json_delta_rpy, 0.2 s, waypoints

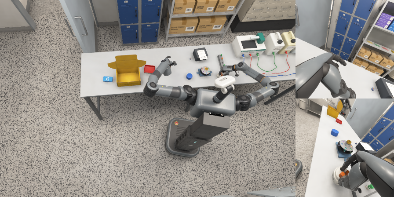R 529 -185 953, -10 4 -99, 35 94 0, 11, tips 17 27 123, 25 65 125, 6 44 74, -13 41 65. L 490 344 1099, 55 -59 -59, -67 -74 11, 53, tips 17 1 123, 28 -93 125, 6 -44 75, -13 -40 67. Base. Camera -555 451 2639, 38 3 -93, 17 -98 3

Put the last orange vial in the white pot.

{"right": {"grip": 0.12, "thumb": {"thumb_x": 0.4, "thumb_y": -0.7, "thumb_z": 0.0}, "index": {"index_x": 0.4, "index_y": 0.0, "index_z": 0.0}, "middle": {"middle_x": 0.0, "middle_y": -0.1, "middle_z": 0.8}, "ring": {"ring_x": -0.1, "ring_y": -0.6, "ring_z": 1.6}}, "left": {"thumb": {"thumb_x": -0.1, "thumb_y": -0.2, "thumb_z": 0.0}, "index": {"index_x": 0.0, "index_y": -0.2, "index_z": 0.0}, "middle": {"middle_x": 0.0, "middle_y": -0.1, "middle_z": -0.6}, "ring": {"ring_x": 0.1, "ring_y": -0.3, "ring_z": 0.4}}}
